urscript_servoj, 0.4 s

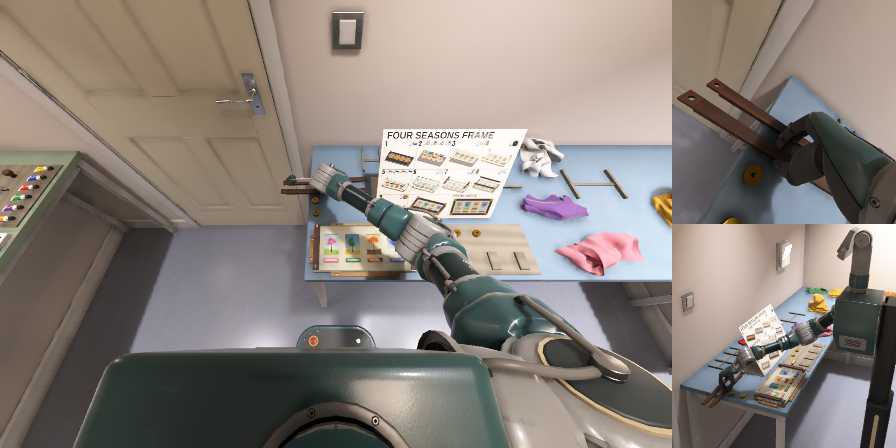R joints 45 7 -65 60 12 -57 58, 637 50 795, 1 0 -100, 100 2 1, 14, tips 15 33 124, 24 62 125, 6 62 125, -10 43 56, -22 42 51. Torso joints 792. Base. Head 0 62. Camera 118 -2 1494, 47 0 -88, 0 -100 0
servoj([0.7830, 0.1185, -1.1422, 1.0451, 0.2068, -0.9862, 1.0092])
rq_move(217)
set_thumb([0.015, 0.033, 0.124])
set_index([0.024, 0.062, 0.125])
set_middle([0.006, 0.062, 0.125])
set_ring([-0.010, 0.043, 0.056])
set_little([-0.022, 0.042, 0.051])
set_torso([0.792])
set_base([0.000, 0.000, 0.0000])
set_head([0.0006, 1.0812])

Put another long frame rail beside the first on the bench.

servoj([0.7825, 0.1183, -1.1427, 1.0440, 0.2052, -0.9853, 1.0101])
rq_move(201)
set_thumb([0.015, 0.029, 0.124])
set_index([0.024, 0.065, 0.126])
set_middle([0.006, 0.065, 0.125])
set_ring([-0.010, 0.044, 0.055])
